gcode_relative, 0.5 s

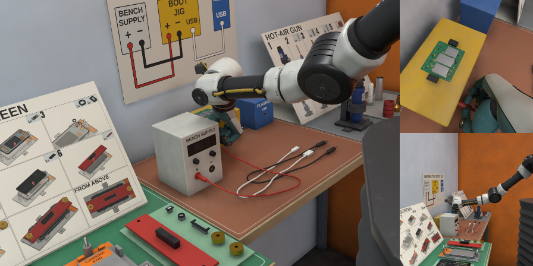R 492 -601 34, 53 20 -82, -46 -75 -48, 0, tips 16 35 106, 19 54 109, 7 45 62, -10 43 56, -22 42 51. Base. Camera 186 374 514, 29 -87 -40, -96 -28 -9

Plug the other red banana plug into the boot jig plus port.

G91 G1 X0.0 Y-0.8 Z0.3 A0.0 B0.0 C0.0 S20.9
M100 (thumb) 0.6 -17.4 3.0
M100 (index) -2.5 25.5 0.4
M100 (middle) 0.0 -1.0 6.1
M100 (ring) 0.1 -2.1 4.2
M100 (little) -0.4 -0.3 2.5
